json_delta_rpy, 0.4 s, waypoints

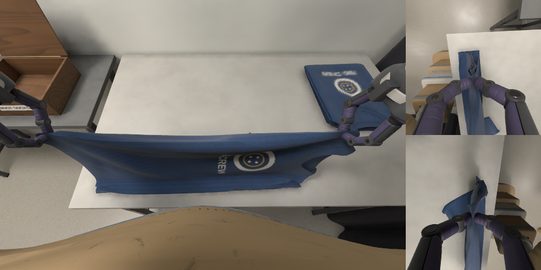R 263 -293 259, 0 0 -100, -100 -1 0, 0, tips 0 -9 144, 0 8 144. L 258 324 258, 0 0 -100, 100 1 0, 0, tips 0 9 144, 0 -7 144. Base. Head 0 60. Camera 86 0 558, 49 0 -87, 0 -100 0

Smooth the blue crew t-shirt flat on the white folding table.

{"right": {"position": {"x": 18.6, "y": 0.3, "z": -13.0}, "rotation": {"roll": 0.0, "pitch": -0.1, "yaw": 0.0}, "thumb": {"thumb_x": 0.0, "thumb_y": 24.5, "thumb_z": -15.0}, "index": {"index_x": 0.0, "index_y": -34.7, "index_z": -23.9}}, "left": {"position": {"x": 18.8, "y": 0.3, "z": -13.1}, "rotation": {"roll": 0.0, "pitch": -0.1, "yaw": 0.0}, "thumb": {"thumb_x": 0.0, "thumb_y": -25.4, "thumb_z": -15.8}, "index": {"index_x": 0.0, "index_y": 35.7, "index_z": -25.7}}, "base": {"forward": 0.0, "left": 0.2, "turn_left": 0.0}}
